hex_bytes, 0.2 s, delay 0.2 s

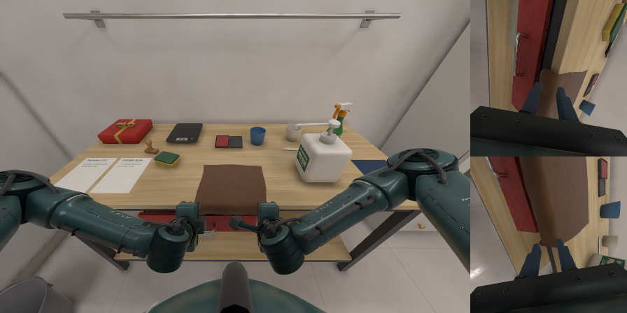R 82 446 276, -1 67 74, 0 -74 67, 30. L -121 448 278, 0 67 74, 1 -74 67, 30. Base. Head 0 38. Camera 1216, 0 62 79, 100 0 0

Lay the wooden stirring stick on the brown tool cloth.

7FB7E07A781B803800BA38027E47A681C7FF7FFBAA800800800800800
